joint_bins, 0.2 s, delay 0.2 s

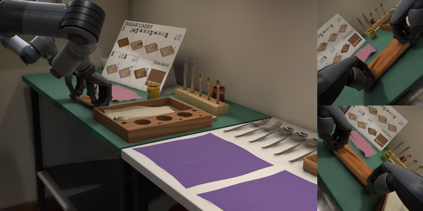R joints 73 68 -103 138 24 -57 91, 444 -70 831, -4 0 -100, 94 33 -4, 0, tips 17 46 123, 25 60 124, 6 57 126, -13 51 121. L joints 36 65 -72 142 14 -81 88, 420 107 830, -2 0 -100, -100 3 2, 0, tips 17 -45 123, 25 -59 123, 6 -54 126, -13 -51 121. Torso joints 601. Base. Camera -53 -1436 1264, 46 84 -29, 88 -47 2

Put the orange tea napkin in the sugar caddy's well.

132 131 131 129 135 130 124 0 128 128 128 128 128 128 128 128 128 128 128 128 132 129 134 129 136 125 126 0 128 128 128 128 128 128 128 128 128 128 128 128 128 128 128 128
